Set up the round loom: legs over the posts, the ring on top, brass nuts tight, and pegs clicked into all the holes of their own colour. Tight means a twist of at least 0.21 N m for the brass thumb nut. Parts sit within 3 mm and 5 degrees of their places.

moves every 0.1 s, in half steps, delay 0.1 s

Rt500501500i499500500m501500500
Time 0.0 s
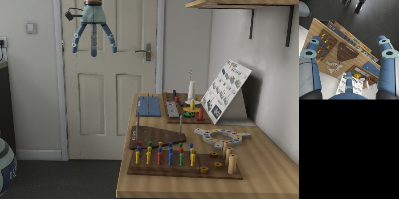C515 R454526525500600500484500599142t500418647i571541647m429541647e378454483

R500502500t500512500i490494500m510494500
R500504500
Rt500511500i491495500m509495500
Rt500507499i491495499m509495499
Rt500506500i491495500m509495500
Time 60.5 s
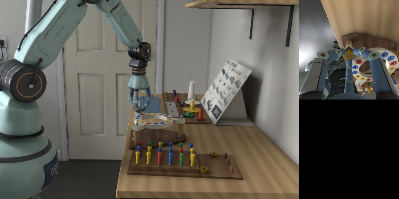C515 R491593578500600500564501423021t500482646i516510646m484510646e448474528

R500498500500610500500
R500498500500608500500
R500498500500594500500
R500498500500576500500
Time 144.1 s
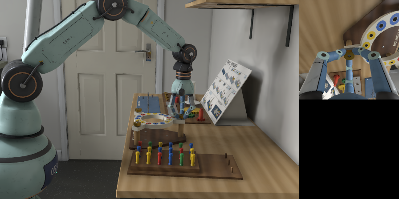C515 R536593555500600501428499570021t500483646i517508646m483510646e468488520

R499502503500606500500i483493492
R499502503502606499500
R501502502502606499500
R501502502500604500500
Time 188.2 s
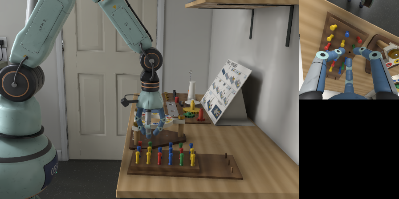C515 R503593500500600501509499600025t500480647i518510646m482510647e446466496

R501528494
R500508500500498500500
hold
R500500500
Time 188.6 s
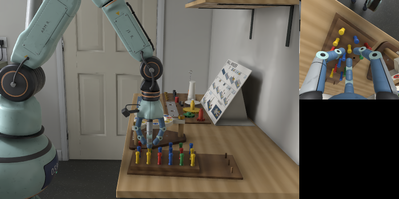C515 R504599497500600500503500600025t500480647i518510646m482510647e450468495

hold
hold
hold
R501510502t500506500i496498500m505497500
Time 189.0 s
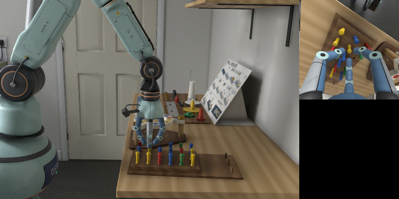C515 R504599497500600500503500600025t500480647i518510646m482510647e450468495

R501518502
R501522502499500498500t500506500i496498500m505497500
R500518500t500506500i496498500m505497500
R498510501t500506500i496498500m505497500
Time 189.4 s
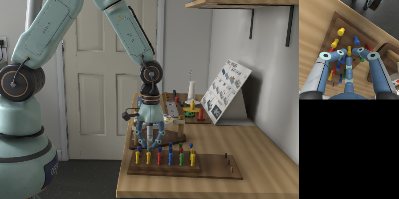C515 R504603497500600500502500600015t500486647i515508646m487508647e452469495

Rt500506500i496498500m505497500
Rt500501499i499500500m502499499
R500498500t500506496i493496496m507496495
R500478500t500510494i487493492m513492491
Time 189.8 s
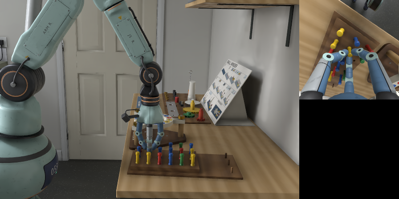C515 R504603497501600500503500600010t500489647i513507647m489506648e453470495

R501454504t500514493i483490490m517490489
R501434523500502500500t500513493i484491490
R504424545
R505438573
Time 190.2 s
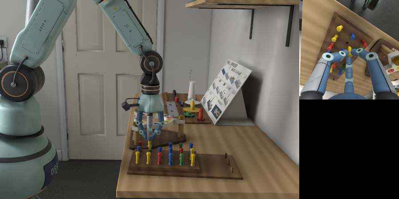C515 R504592501501600500504500600007t500491646i512507646m490506646e447466496

R507462594501502502500
R507476605501504502500
R506480607
R506480607502502499500
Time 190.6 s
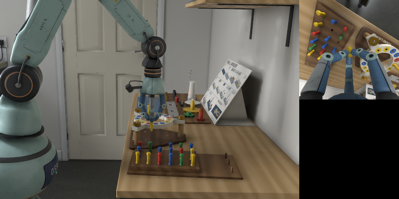C515 R505584521500600499505501600007t500491646i512507646m490506646e442464501

R506480604502502499500
R506480604
R507480605501502502500
R506480604501504502500
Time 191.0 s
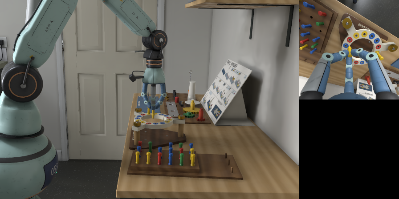C515 R507579544500600499506501600007t500491646i512507646m490506646e444466509

R507482605
R506492599502502499500
R505506588
R503524555503502501500
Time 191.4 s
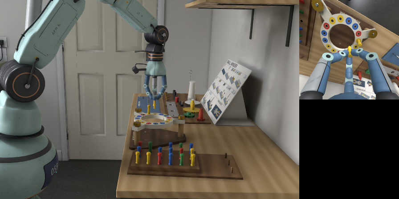C515 R508576566500600499509501600007t500491646i512507646m490506646e449470518

R501536523
R501526504
hold
hold
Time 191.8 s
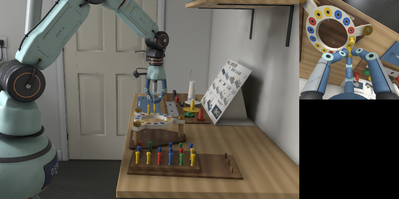C515 R509582572500600500509500600007t500491646i512507646m490506646e452475523

hold
Rm516492490
hold
hold
R502506499503500501500
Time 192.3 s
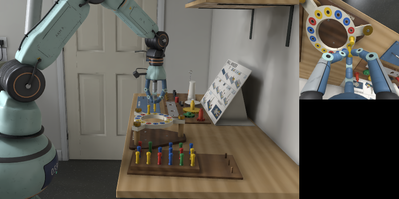C515 R509582572500600500509500600007t500491646i512507646m490506646e452474523

R503514498506500501500
R502516496
R501516497
R500518500502500499500
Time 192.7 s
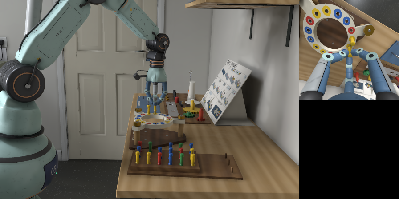C515 R509584571499600503509497600007t500491646i512507646m490506646e453475523

R500520500
R500524500
R500526500
Rt500511495
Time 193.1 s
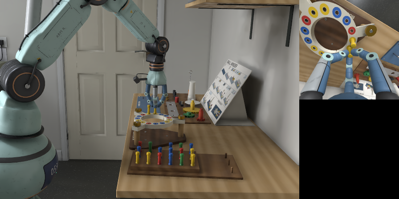C515 R509587571500600504509496599007t500491646i512507646m490506646e454476523

hold
R500504500
R500496500t500512493m516490490
R500496500
